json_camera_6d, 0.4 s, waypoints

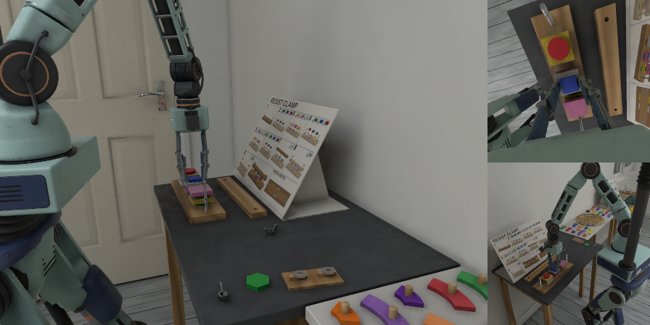R -142 26 1058, 4 96 26, 95 -12 30, 47. Base. Camera 386, -3 -96 -26
{"arm": {"position": [-0.142, 0.026, 1.058], "rotation": [-0.320, -0.237, 0.917, 0.947, -0.117, 0.300], "gripper": 0.047}, "base": [0.000, 0.000, 0.000]}

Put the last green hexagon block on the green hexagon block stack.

{"arm": {"position": [-0.139, 0.013, 1.046], "rotation": [-0.316, -0.237, 0.919, 0.948, -0.116, 0.296], "gripper": 0.054}, "base": [0.000, 0.000, 0.000]}
